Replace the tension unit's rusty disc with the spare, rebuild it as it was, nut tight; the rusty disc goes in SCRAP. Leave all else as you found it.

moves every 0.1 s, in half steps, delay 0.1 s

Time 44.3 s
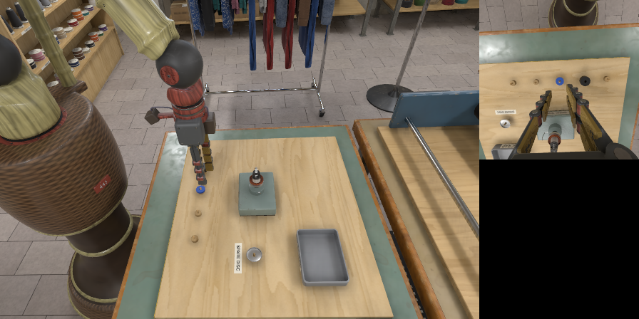C545 R471628376501600499501501600033e401484400

R597444483
R595456484
R588468484
R564486488
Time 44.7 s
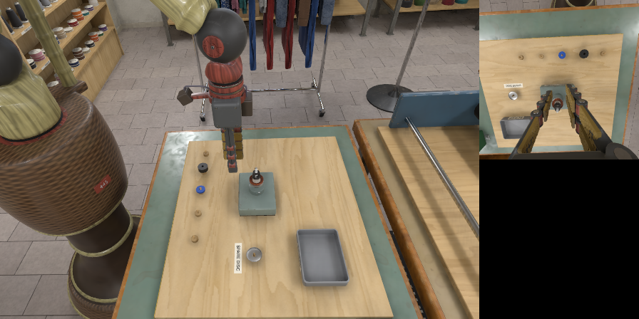C545 R491617373500600499501501600031e409487399

R539502493
R515504497
hold
R497496499
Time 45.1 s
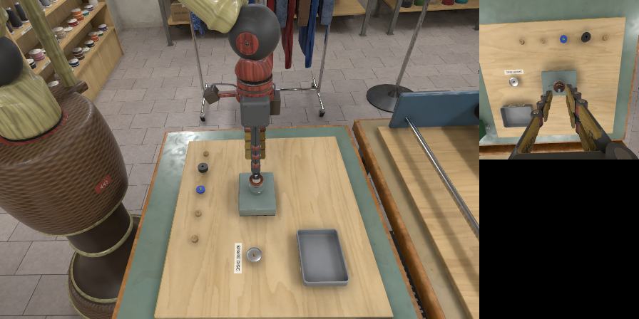C545 R502616371499600499502501600031e416491398

hold
hold
hold
hold
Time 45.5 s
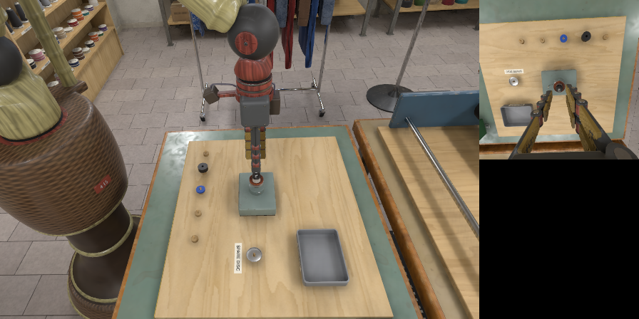C545 R502616371500600499502501600031e416491398

R496498498
hold
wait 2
R497508499
R497522499
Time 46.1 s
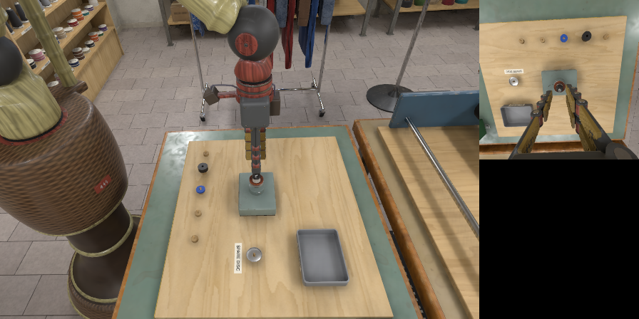C545 R502616371500600499501501600031e416491398

R497536499
R500538500
R497530499
R496516501500500500483
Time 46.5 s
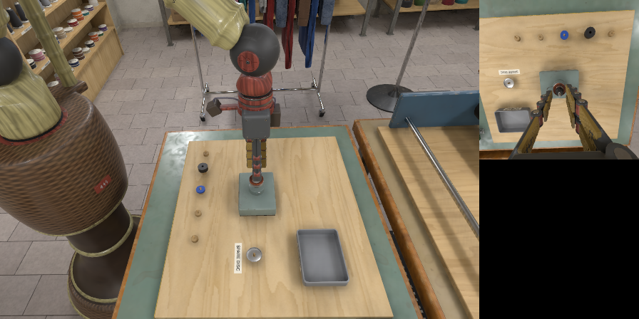C545 R502623371500600499501501600031e418495397

R496504498
R497500499
hold
hold
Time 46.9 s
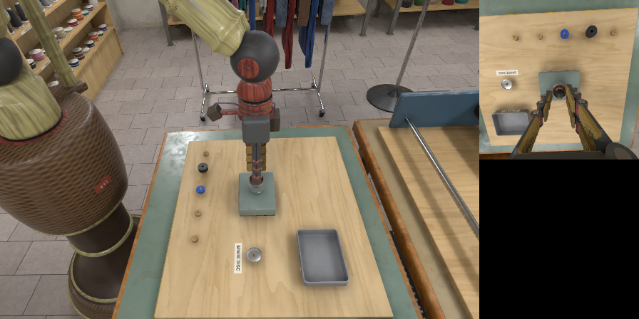C545 R502626371500600499501501600030e419496397

hold
hold
hold
hold
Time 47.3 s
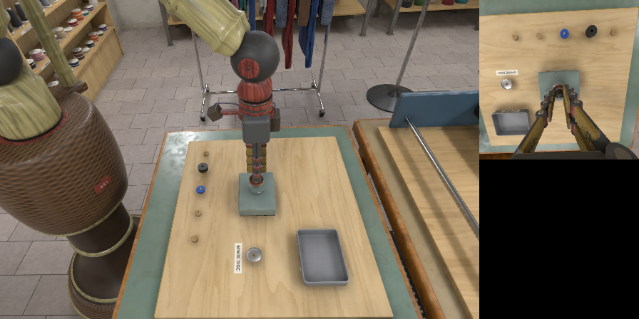C545 R502626371500600499501501600017e419496397

hold
R494496499
hold
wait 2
R497482499
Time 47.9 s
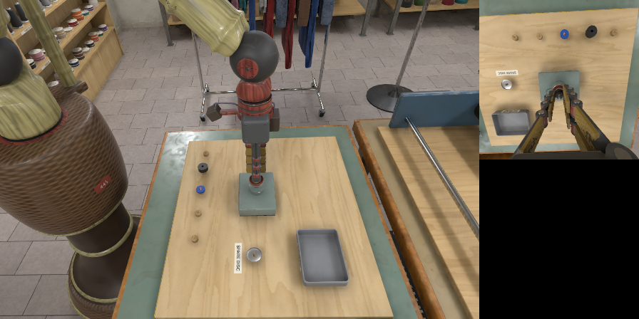C545 R502626371500600499501501600017e419496397

R497468499
R497458499
R494458499
R492460498
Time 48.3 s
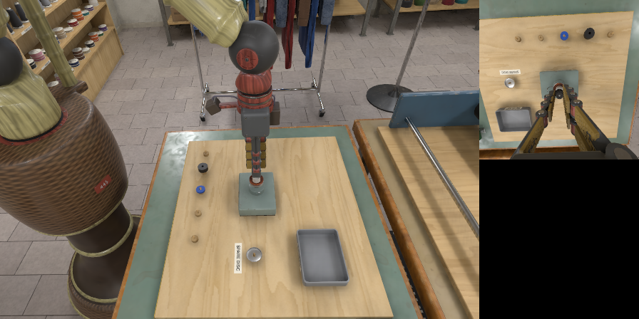C545 R502621371500600499502501600017e417493397

R482464495
R459480486
R437496478
R418514471
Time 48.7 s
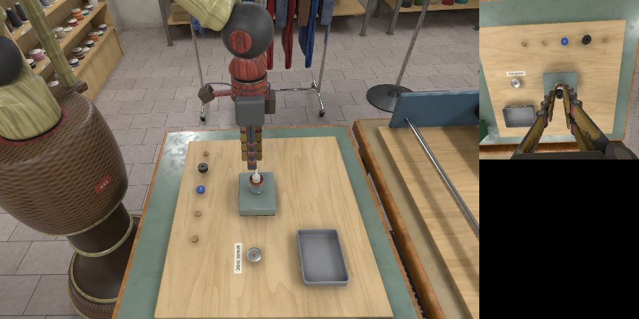C545 R498615370500600499501501600017e413489398

R409524470
R408536471500500500500
R412542473
R418546476
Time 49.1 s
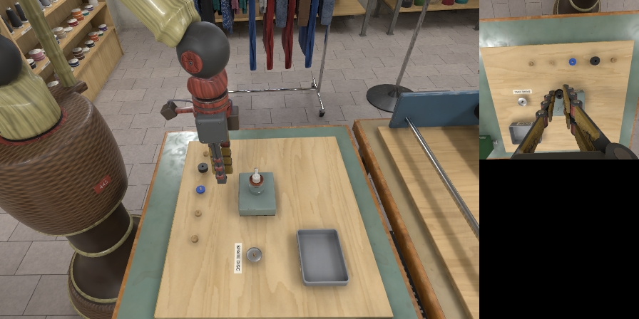C545 R480620364501600500501500600017e404485396

R431548477
R453542484
R473532492
R489516498
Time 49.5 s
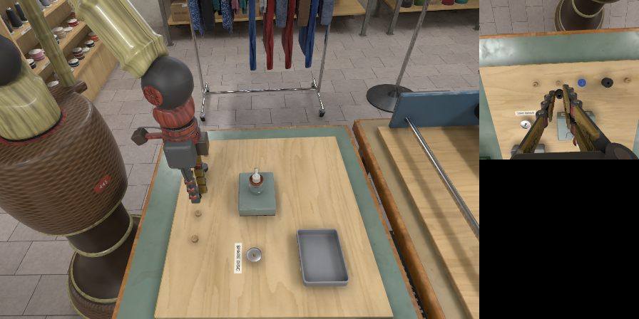C545 R466631360501600500501500600017e401486392

hold
hold
hold
R497508499
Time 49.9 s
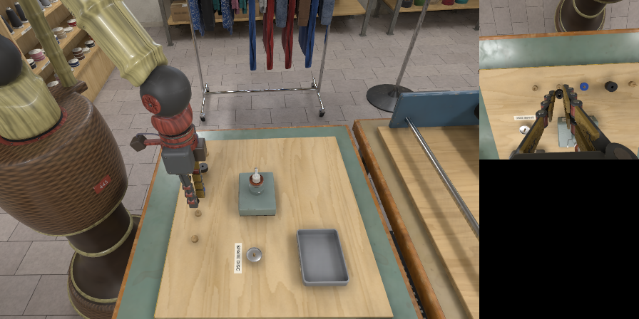C545 R465633359500600499501501600017e401486392

R498520497
R498530497
R499532498
R497528499
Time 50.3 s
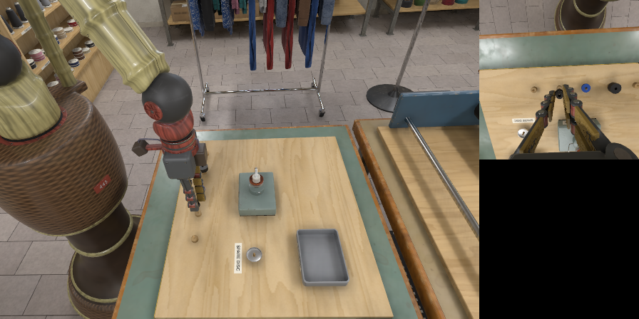C545 R465637359500600500501500600017e403489390

R497518499
R499510498
R497508499499500498514
R497506499
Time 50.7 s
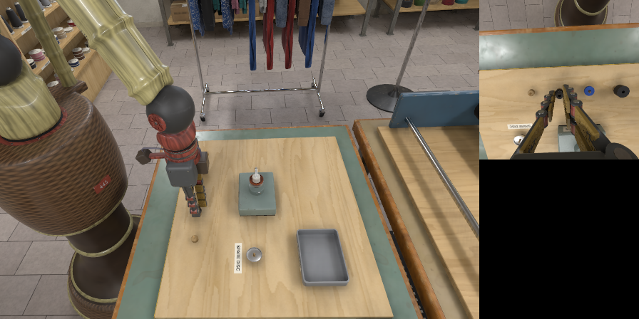C545 R465642359500600500501500600017e406491389

R497502499500500500500
hold
hold
hold
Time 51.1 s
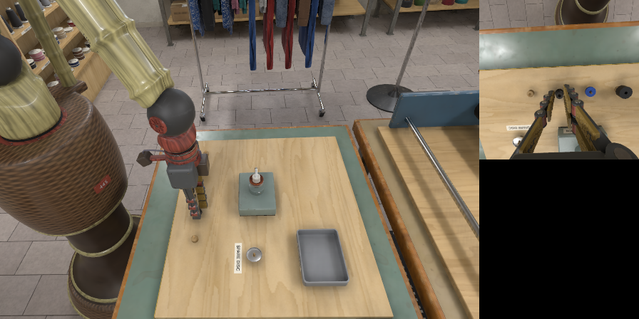C545 R466643359500600499501501600023e407492389

hold
hold
R498484501
R498468501
R504446502
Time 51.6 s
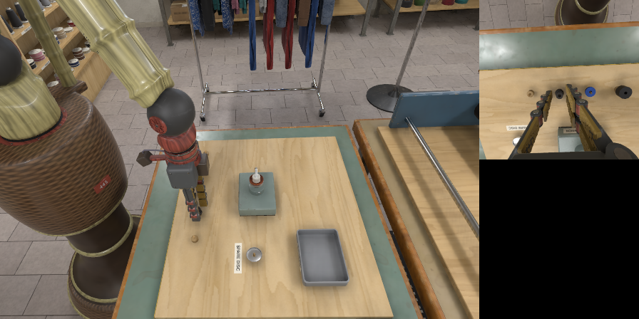C545 R466643359500600499501501600031e406492389

R512432504500500500497
R532424512
R553428517500500500497
R571434522500500500497
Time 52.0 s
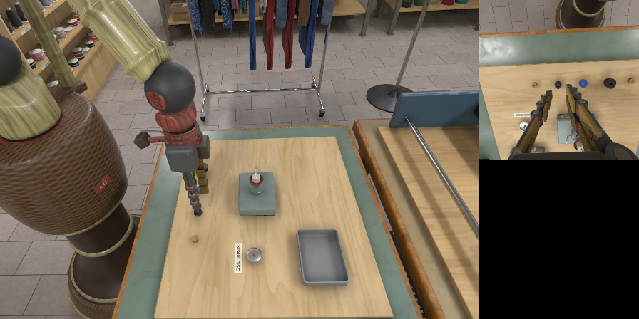C545 R469630360500600499501501600031e402486393

R577446525
R581454527
R582460529
R578470527502500499500
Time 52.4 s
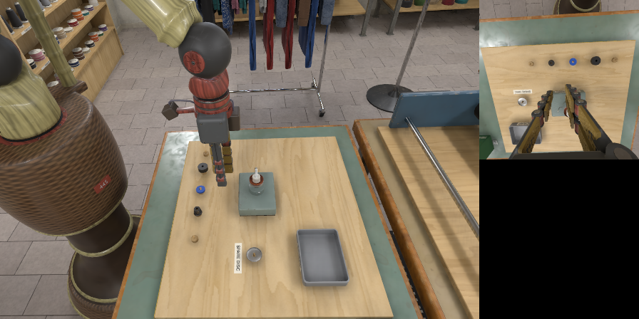C545 R485618366500600499501501600028e406486396

R569482523
R547496516
R528506510
hold
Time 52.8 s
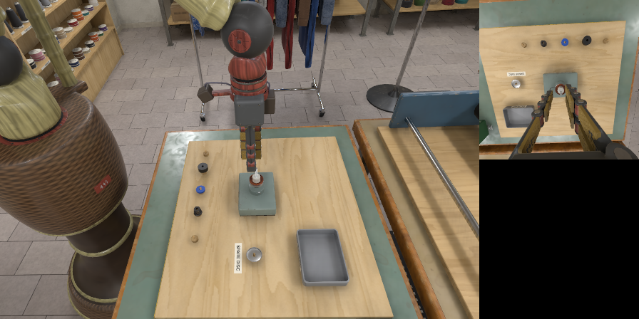C545 R500615371500600499502501600028e414490398

R500498500
R497496499
hold
hold
